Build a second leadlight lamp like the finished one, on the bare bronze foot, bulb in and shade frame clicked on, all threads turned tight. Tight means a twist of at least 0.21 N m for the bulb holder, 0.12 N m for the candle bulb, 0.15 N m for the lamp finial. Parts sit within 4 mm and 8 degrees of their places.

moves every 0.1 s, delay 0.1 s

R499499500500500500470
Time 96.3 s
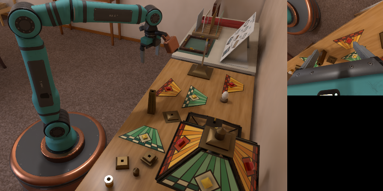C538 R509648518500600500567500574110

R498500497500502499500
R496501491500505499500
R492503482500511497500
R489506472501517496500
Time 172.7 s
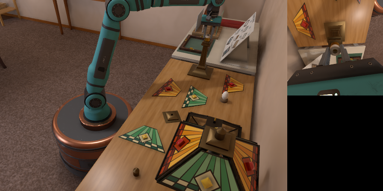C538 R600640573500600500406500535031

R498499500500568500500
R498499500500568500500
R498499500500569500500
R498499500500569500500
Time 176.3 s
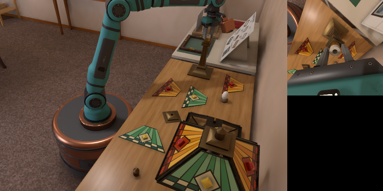C538 R600641573499600500585500552041

R498498500500428499500
R498498500500428499500
R499498500500428500500
R499499500500427500500
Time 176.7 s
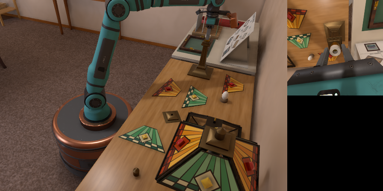C538 R599641573500600500520500598041

R499499500500427500500
R499499500500427500500
R498498500500427500500
R499498500500427500500
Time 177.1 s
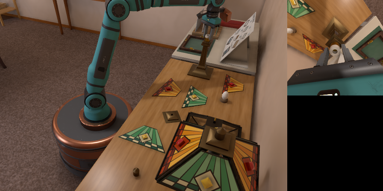C538 R599641573500600500442500581041

R499498499500427500500
R499498499500427500500
R499499500500427501500
R498499500500427501500
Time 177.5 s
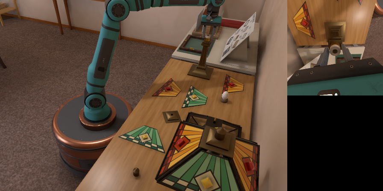C538 R599641573500600500402500522041

R498499500500428501500
R498498500500428500500
R499498500500428500500
R499498500500427500500
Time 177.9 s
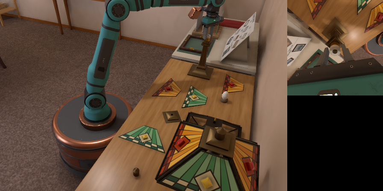C538 R599641573500600500424500435041

R499499500500431500500
R499499500500450500500
R498499500500472500500
hold
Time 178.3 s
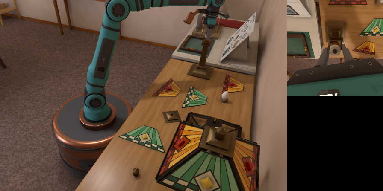C538 R599641573500600501490501401041

R498498500499498500481
R499498500
hold
hold
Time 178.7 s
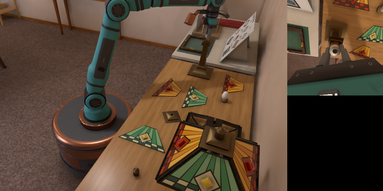C538 R599641573500600500499500400031

R499498500500504500500
R499498500500521500500
R499498500500542500500
R499498500500559500500
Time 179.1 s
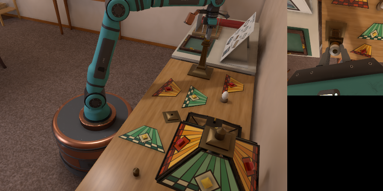C538 R599641573500600500488500401031

R499498500500567500500
R499498500500569500500
R499498500500569500500
R499498500500568500500
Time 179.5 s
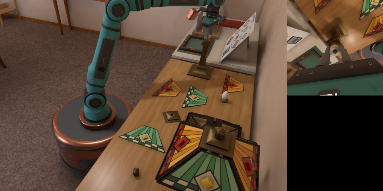C538 R599641573500600500424500435031

R499498500500568500500
R499498499500569500500
R498498499500569500500
R498498499500569500500
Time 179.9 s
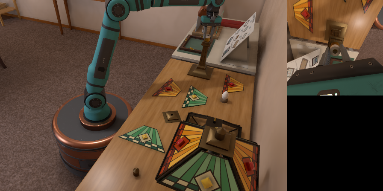C538 R600641573500600500400500507031

R498498500500569500500
R498498500500569500500
R498498500500569500500
R498498500500568500500
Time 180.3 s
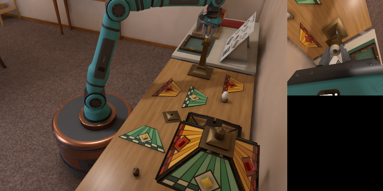C538 R600641573500600500434500575031

R498498500501568500500
R498498500501568500500
R498498500501569500500
R498498500500569500500
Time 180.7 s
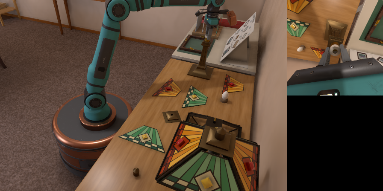C538 R600641573500600500505500600031

R498498500500569500500
R498498500500569500500
R498498500500569500500
R498498500500569500500
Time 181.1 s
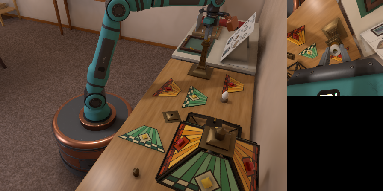C538 R600641572500600500574500567031

R498499500500569500500
R498499500500569500500
R498499500500568500500
R498499500500568500500
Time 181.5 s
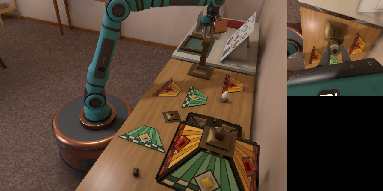C538 R599641572500600500600500496031

R499499500500568500500
R499499500500569500500
R499499500500566500500
R499499500500548500500
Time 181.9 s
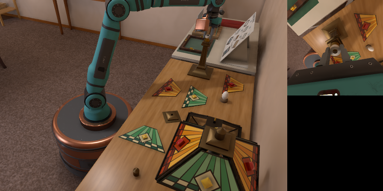C538 R599641573499600500568501427031

hold
hold
hold
hold
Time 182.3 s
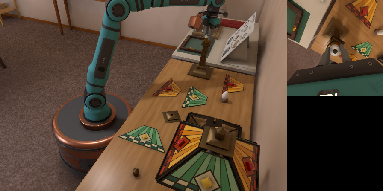C538 R599641573500600500542500409031

hold
R499498500500497500510
R499498500500490500500
R499498500500471500500
R498498500500451500500
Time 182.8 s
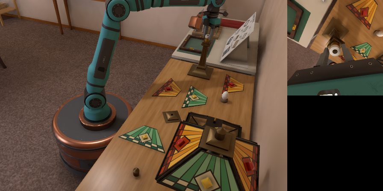C538 R600641573499600500547500412041

R498498500500436499500
R498499500500429499500
R498499500500427499500
R498499500500427500500
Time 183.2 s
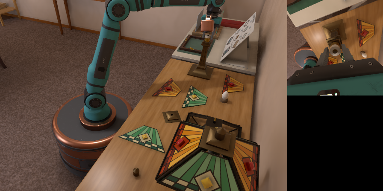C538 R599641573500600500593500462041

R499498500500427500500
R499498500500427499500
R499498500500427499500
R498498500500427499500
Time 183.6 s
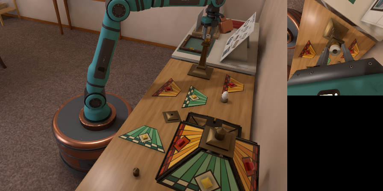C538 R600641573499600500590500543041

R498499500500427499500
R499499500500427500500
R499499500500427500500
R499498500500427500500
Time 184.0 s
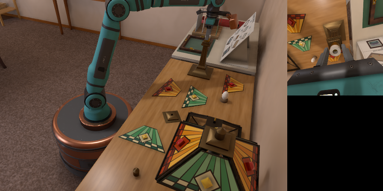C538 R599641573499600500530500595041

R498498500500428499500
R498498500501428499500
R498498500501427500500
R499499500500427500500
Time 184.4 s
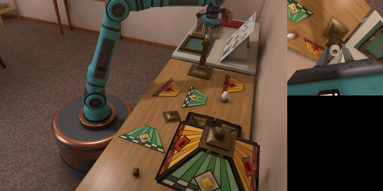C538 R599641573500600500451500587041

R499499500500427500500
R499499500500427500500
R498498500500427500500
R499498500500427500500
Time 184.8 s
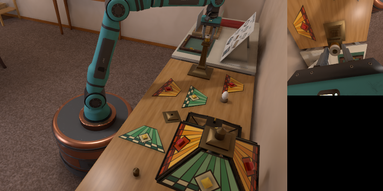C538 R599641573500600500402500522041

R499498500500427500500
R499498500500427500500
R499499500500427501500
R498499500499428500500
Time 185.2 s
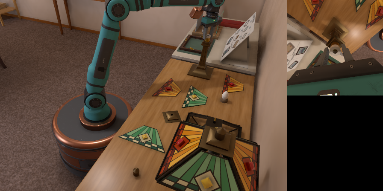C538 R599641573500600500418501443041

R498499500499428500500
R498498500499431500500
R499498500500450500500
R499498500500472500500
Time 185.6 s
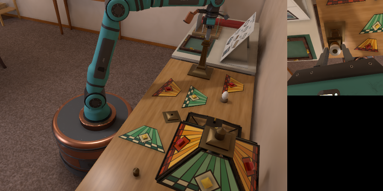C538 R599641573500600500484500401041

hold
R498498500500498500480
hold
R499499500
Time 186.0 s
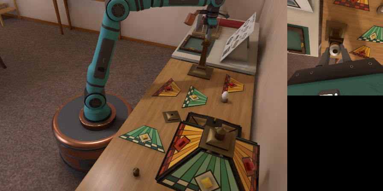C538 R599641573500600500499500400031

hold
R499499500500504500500
R499499500500521500500
R499499500500542500500
R499499500500559500500
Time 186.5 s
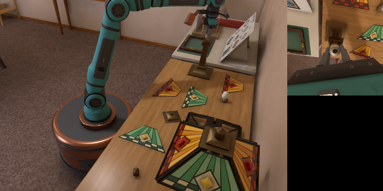C538 R599641573500600500493500400031

R499499500500566500500
R499499500500568500500
R499499500500569500500
R499499500500569500500
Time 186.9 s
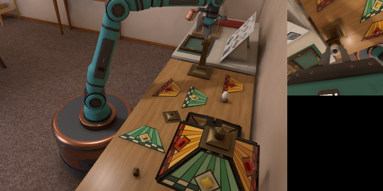C538 R599641573500600500431500427031

R499499500500569500500
R498499500500569500500
R498499500500569500500
R498499500500569500500
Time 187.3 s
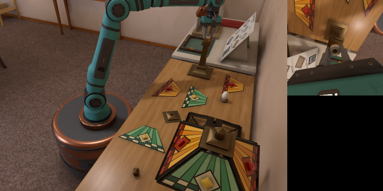C538 R599641573500600500400500497031

R498499500501568500500
R498499500501568500500
R498499500501568500500
R498499500500569500500
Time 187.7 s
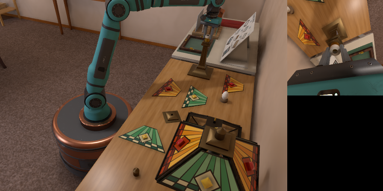C538 R600641573500600500427500568031

R498499500500569500500
R498499500500569500500
R498499500500569500500
R498499500500569500500
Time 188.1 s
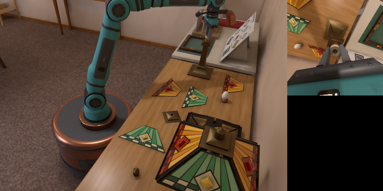C538 R600641573500600500496500600031

R498499500500569500500
R498499500500569500500
R498499500500569500500
R498499500500568500500
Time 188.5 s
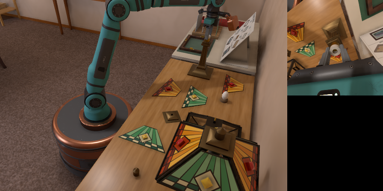C538 R600641573500600500560500580031

R498499500500568500500
R498499500500569500500
R498499500500569500500
R498499500500569500500
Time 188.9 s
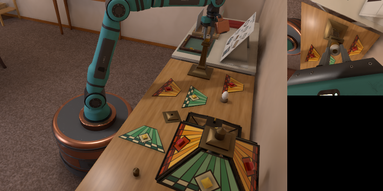C538 R599641572499600500600501506031

R498499500500569500500
R498499500500569500500
R499499500500565500500
R499499500500547500500
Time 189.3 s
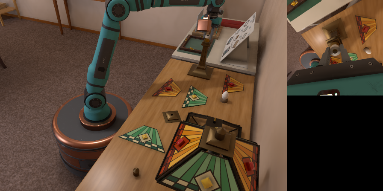C538 R599641573500600500575501434031

hold
hold
hold
hold
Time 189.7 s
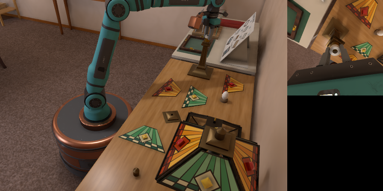C538 R599641573500600500542501409031

hold
R499499500500497500510
R499499500500493500500
R498499500500484500500
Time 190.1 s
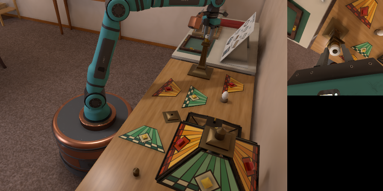C538 R599641573500600500543501410041

R498498500500473500500
R498498500500458499500
R499498500500445499500
R498499500500437499500
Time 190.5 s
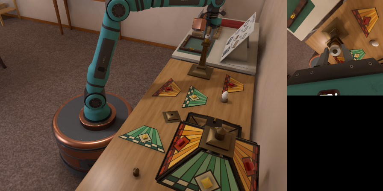C538 R599642573500600500570501429041

R498499500500433500500
R498499500499432500500
R499498500499431500500
R499498500500431499500
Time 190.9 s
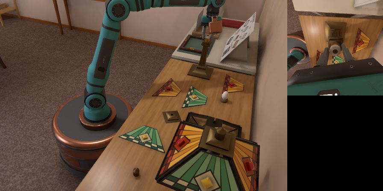C538 R599642573499600500600501496041

R499498500500431499500
R498498500500432499500
R498498500500432499500
R498499500500432500500
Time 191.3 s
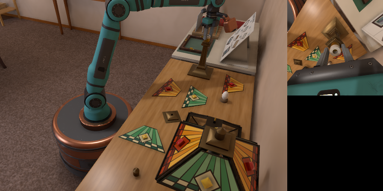C538 R599641573500600500574500567041

R499499500500435500500
R499499500500453500500
hold
R498498500501490500500
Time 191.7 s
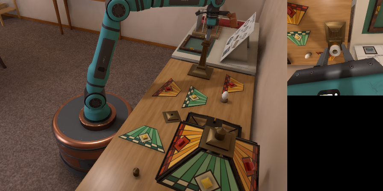C538 R599642573500600500517500599041

R498498500501498500481
hold
hold
hold
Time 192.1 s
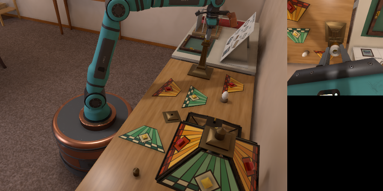C538 R599642573500600500512500599031

R499498500500502500500
R499498500500511500500
R499498500500523500500
R499499500500539500500
R499499500500553500500
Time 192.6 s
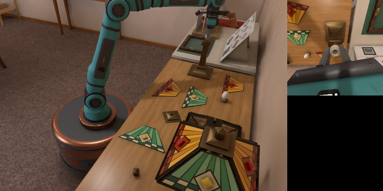C538 R599642573499600500522500597031

R499499500500562500500
R499499500500566500500
R499499500500567500500
R499499500500565500500
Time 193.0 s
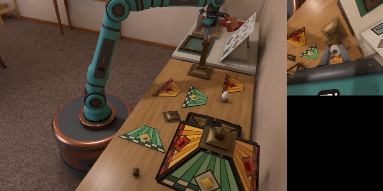C538 R599642573500600500576500565031

R499499499500555500500
R498499499500542500500
R498499499500532500500
R498498499500528500500
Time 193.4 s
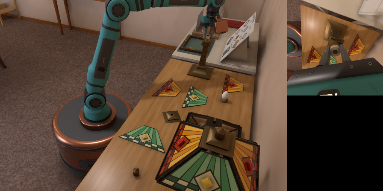C538 R599642573500600501600500506031

R498498499500527500500
R498498499500525500500
R498498499499518500500
hold
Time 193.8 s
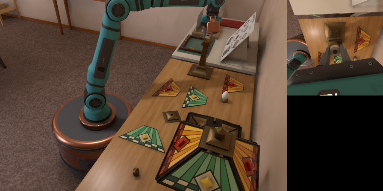C538 R600642573500600501598500478031

hold
hold
hold
R498498499500512500500
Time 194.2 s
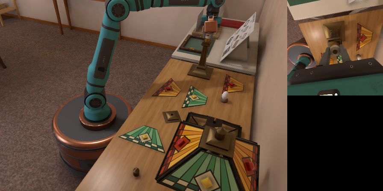C538 R600642573500600500594500467031

R498498499500521500500
R498498499500520500500
hold
hold
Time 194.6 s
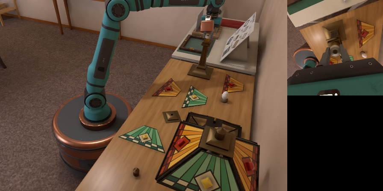C538 R600642573500600501588500452031

hold
hold
R498498500500502501516
hold
hold
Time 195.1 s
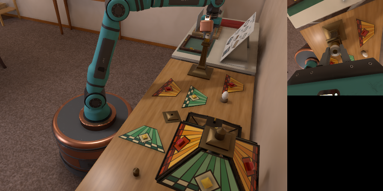C538 R600642573500600501587500450039

R499499500
hold
hold
R498489499
R499479495500499499511
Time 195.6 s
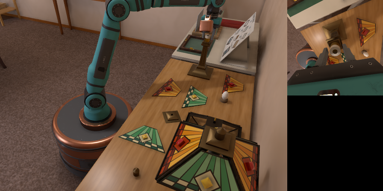C538 R599642573499600501586501449047

R501474479500495499500
R505478460500489499500
R508491444499484500500
R510504437499480500500
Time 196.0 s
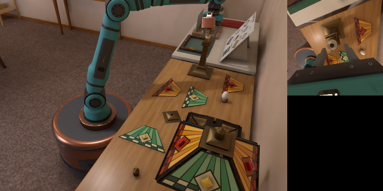C538 R600635567500600501588500453058

R511517435499480500500
R511525436500481500500
R511532437500483500500
R511535439499484499500
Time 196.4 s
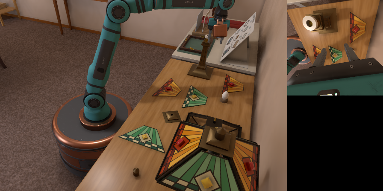C538 R605639547500600500596500473058

R511538441499485499500
R511539442499484499500
R512542443499483500500
R512543444499482500500
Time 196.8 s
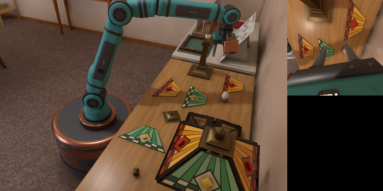C538 R609651527500600500600500491058

R512544445499481500500
R512545446500481499500
R512546448500481499500
R512545451499483499500
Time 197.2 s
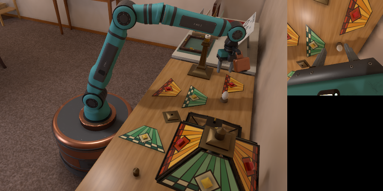C538 R613664512499600500600501510058

R508542464499487499500
R505535478
R501523491
hold
